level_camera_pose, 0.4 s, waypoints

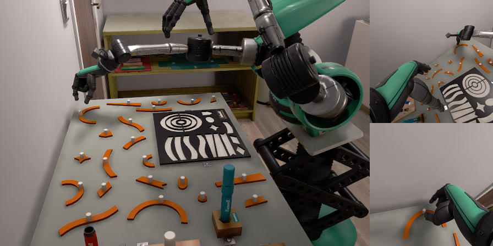R -364 485 1059, -25 91 -33, -90 -9 43, 15, tips 15 25 125, 15 68 125, 6 44 74, -10 40 66, -21 39 60. L 12 206 877, 0 100 0, 99 0 14, 96, tips 15 12 123, 21 -106 124, 4 -106 125, -13 -107 122, -28 -104 102. Base. Camera 550, 0 48 88, 100 0 0
R409621515475591467410491543015t500500500i500500500m500500500r500500500l500500500 L503551469500600500599500514096t500500500i500500500m500500500r500500500l500500500 B500500500

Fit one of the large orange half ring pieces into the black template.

R407625513473591467411490545016
